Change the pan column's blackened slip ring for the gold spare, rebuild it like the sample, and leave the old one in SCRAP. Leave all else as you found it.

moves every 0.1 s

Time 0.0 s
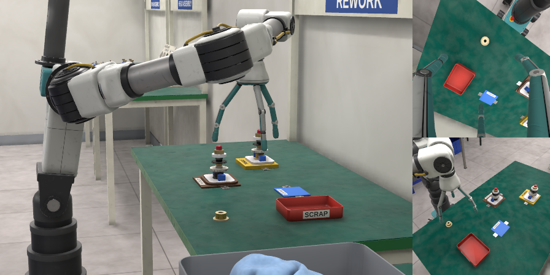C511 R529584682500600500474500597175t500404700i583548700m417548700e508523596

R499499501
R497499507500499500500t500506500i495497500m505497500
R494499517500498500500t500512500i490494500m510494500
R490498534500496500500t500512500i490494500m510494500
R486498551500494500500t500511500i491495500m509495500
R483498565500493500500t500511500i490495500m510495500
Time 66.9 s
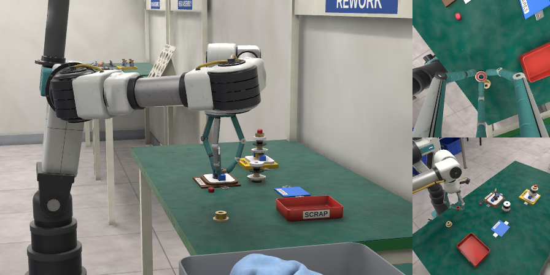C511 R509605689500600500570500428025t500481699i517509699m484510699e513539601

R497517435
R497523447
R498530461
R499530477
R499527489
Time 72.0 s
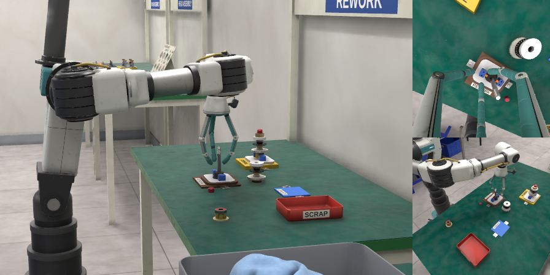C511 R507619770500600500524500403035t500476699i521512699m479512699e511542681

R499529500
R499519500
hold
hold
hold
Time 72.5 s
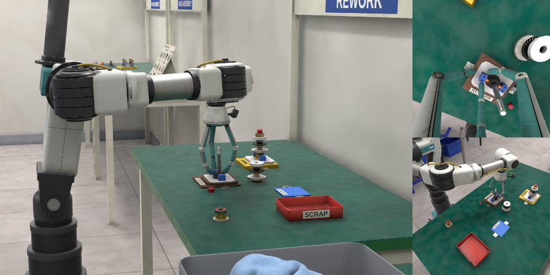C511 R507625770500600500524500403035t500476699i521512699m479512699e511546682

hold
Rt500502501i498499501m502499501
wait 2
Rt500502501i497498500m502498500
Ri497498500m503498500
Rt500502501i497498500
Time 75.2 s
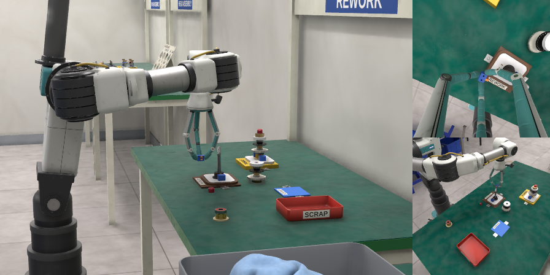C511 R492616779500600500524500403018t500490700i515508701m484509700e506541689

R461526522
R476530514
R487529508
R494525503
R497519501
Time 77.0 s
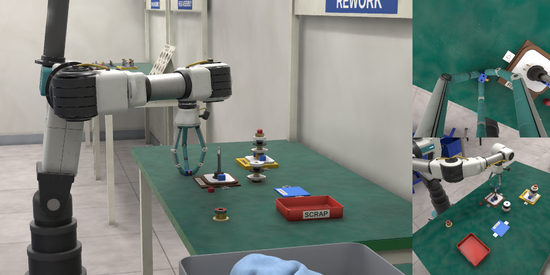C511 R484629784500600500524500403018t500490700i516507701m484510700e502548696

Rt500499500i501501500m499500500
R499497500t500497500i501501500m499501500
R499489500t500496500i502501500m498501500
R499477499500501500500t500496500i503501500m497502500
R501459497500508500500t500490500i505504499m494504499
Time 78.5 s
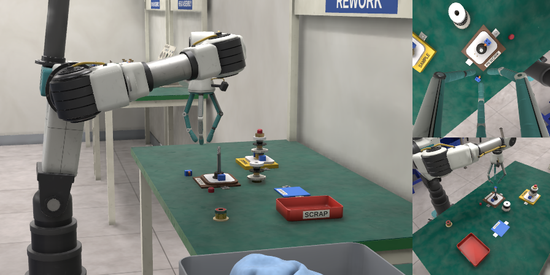C511 R497600769500600501407500464033t500477700i520512700m480511700e510529680

R520484474499575500500
R520485475499575500500
R520486475500575501500
R521492475500574501500
R521500475500573500500
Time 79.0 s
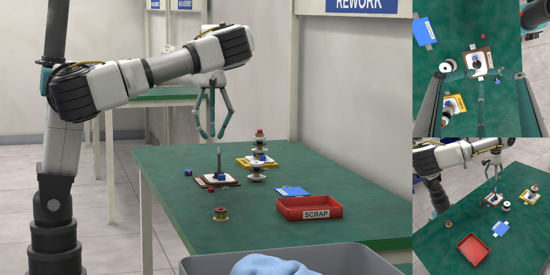C511 R504595760500600501413500549033t500477700i520512700m480511700e512523670

R518518478500566500500
R515536482500556500500
R510554488500538500500
R505564494500522500500
R501561498
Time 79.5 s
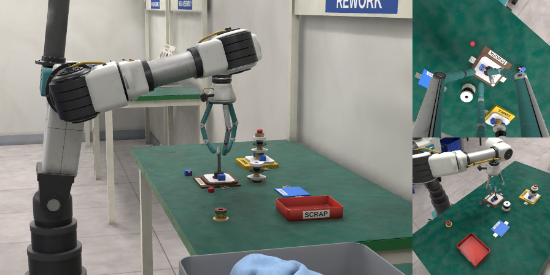C511 R511608752500600501473500596033t500477700i520512700m480511700e516527663

R499552500
R498539500500501500500
R498529501
R499519501
hold
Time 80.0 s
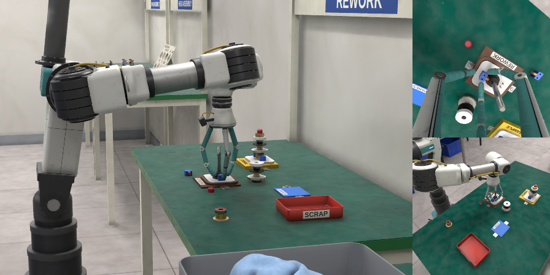C511 R511624752500600500476500597033t500477700i520512700m480511700e517536665

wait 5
R498499501
hold
hold
Rt500502501i498499501m502499501
hold
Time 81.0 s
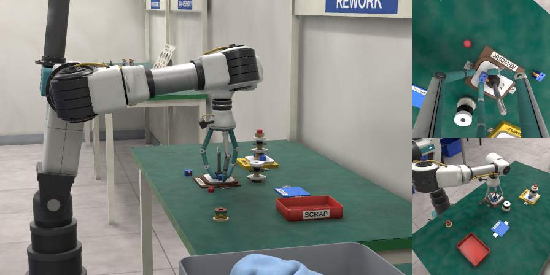C511 R511625753500600501476499597031t500478700i520512701m481511700e517536665

Ri497498500m502499500
Rt500502500i496498499m504498499
Rt500503500i496498499
Ri497498500
Rt500503500i497498500m503499500
Rt500503500
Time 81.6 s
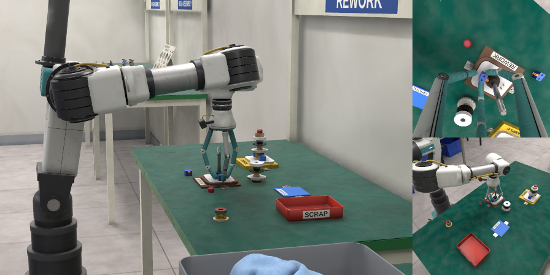C511 R511625753500600501476499597024t500482701i516509701m484509700e517536665

Rt500503500i495497499
Rt500503500m503499500
Rt500504499m504499499
Rt500504499i495499498m505499499
hold
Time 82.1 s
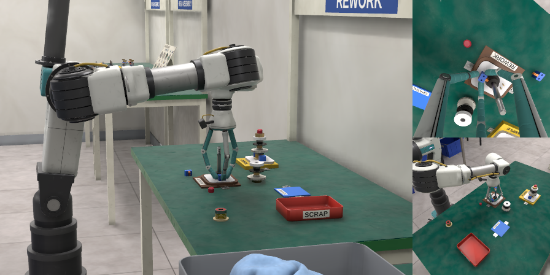C511 R511625753500600501476499597019t500488700i515508701m484509701e517536665

hold
R499494501
R499488501499500500500
R499481500
R500477499499499500500
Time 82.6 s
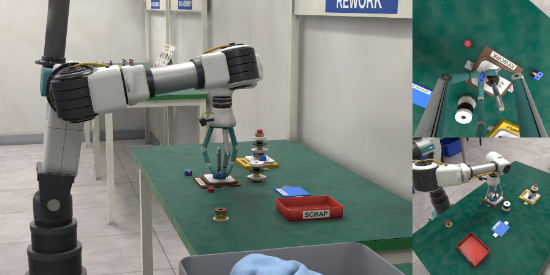C511 R511624753500600500476500597018t500489700i515508700m484509701e517535665

R505474494500494500500
R512473488500486500500
R524481476500474500500
R534492466500464500500
R537508463500461500500
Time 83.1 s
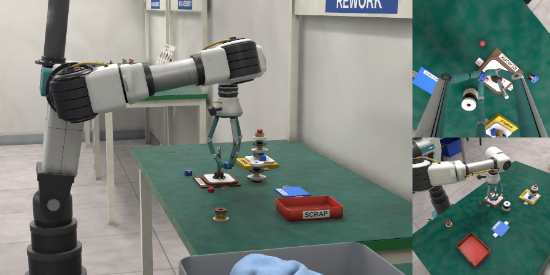C511 R517615747500600500456500590018t500489700i515508700m484509701e518532658

R534522466500465500500
R523530476499475500500e505517480
R513532487499485500500
R505528495
R501523499
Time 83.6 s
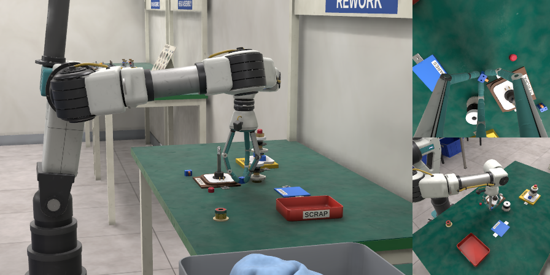C511 R526625738499600500429500571018t500489700i515508700m484509701e520538650

R499515500500499499500
hold
hold
hold
hold
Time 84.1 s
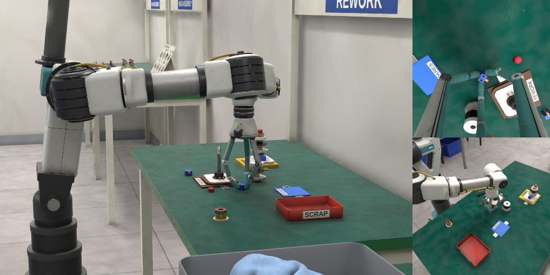C511 R526629738500600500429500570018t500489700i515508700m484509701e520539650

Rt500501500i498500499m502500499
Rt500501500i499500500m500500501
Rt500499500i501500500m499501500
R499498500t500497500i502501500m499501500
R499490500t500496500m498501499
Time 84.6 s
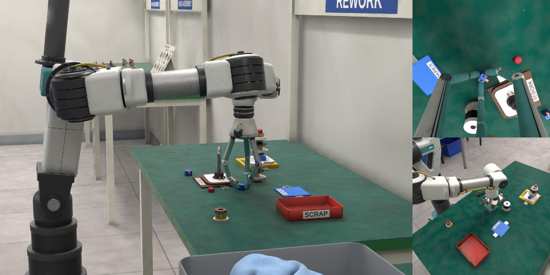C511 R526629738500600500429500570020t500489700i517508700m482510701e520540650

R499478501t500496500i502502500m497502500
R497461504t500489500i506504500m494504500
R494447508t500489500i506504500m495503500
R486437518500501500500i503502500m498502499
R478434529m501500499
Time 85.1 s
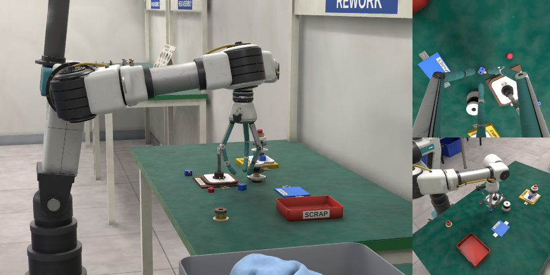C511 R525615739500600500429500570039t500475700i523513700m477513700e519533651

R469439541500502500500
R464449548
R463467548500502500500
R466486544500502500500
R473512534
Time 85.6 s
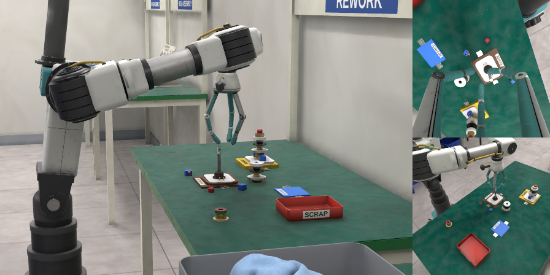C511 R513598755500600500431500572038t500475700i522512700m478513700e514524666

R481534524
R489552514
R494559507
R497555503
R498545501
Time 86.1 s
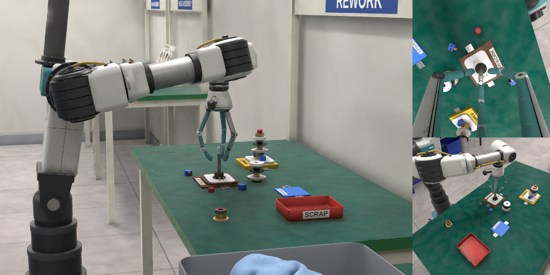C511 R509612761500600500431500573038t500475700i522512700m478513700e513533673

R498534501
R498526500
R499517500
R499509500
hold
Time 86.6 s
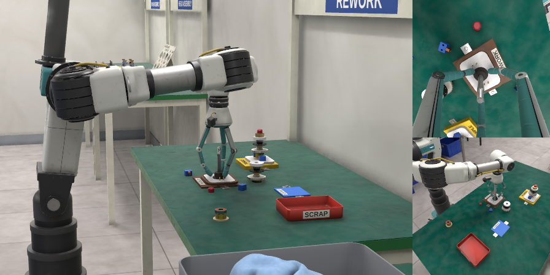C511 R509625761500600500431500573038t500475700i522512700m478513700e514538673

hold
hold
Rt500503500i496498500m503498500
R500499500t500505500i494497500m505497500
Rt500505500
Rt500505500i494497500m505497500
